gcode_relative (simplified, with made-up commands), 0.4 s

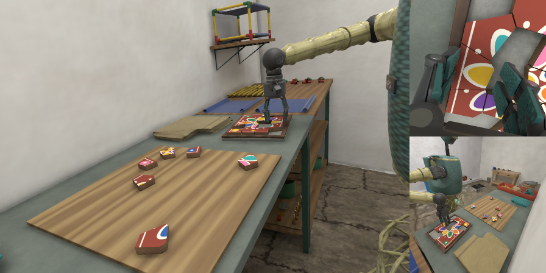R 483 -463 54, 0 0 -100, 100 -1 0, 58. Base. Camera 328 579 344, 41 -86 -31, -91 -38 -13

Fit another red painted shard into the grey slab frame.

G91 G1 X44.7 Y53.2 Z17.8 A-0.1 B0.3 C0.5 S72.9
